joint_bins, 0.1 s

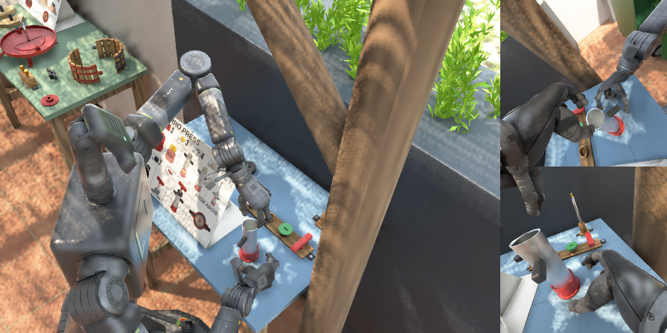R joints 34 31 -72 106 31 -27 79, 361 88 39, -21 79 -58, 97 26 -1, 79, tips 15 0 125, 23 94 126, 6 94 126, -10 40 66, -22 40 59. L joints 112 59 -118 137 64 -48 48, 353 141 196, 0 0 -100, -77 64 0, 43, tips 15 -18 124, 24 -76 126, 7 -76 125, -10 -40 66, -21 -39 59. Torso joints 381. Base. Camera 298 -715 1352, 3 68 -74, 100 -3 2

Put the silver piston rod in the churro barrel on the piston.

128 128 128 128 128 128 128 209 128 128 128 128 128 128 128 128 128 128 128 128 128 128 128 130 125 126 110 144 134 107 93 128 127 128 128 129 128 128 129 128 128 128 128 128 128 128 128 128 128 128
